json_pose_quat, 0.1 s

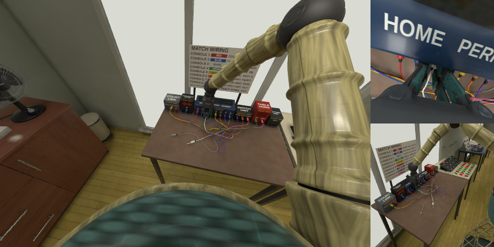R 820 -114 53, -1 0 -100, -17 -99 0, 12. Base. Camera 130 4 696, 67 4 -74, 6 -100 0
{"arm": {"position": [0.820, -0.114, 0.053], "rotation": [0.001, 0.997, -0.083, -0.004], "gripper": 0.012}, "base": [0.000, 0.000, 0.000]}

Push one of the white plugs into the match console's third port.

{"arm": {"position": [0.819, -0.114, 0.054], "gripper": 0.023}}
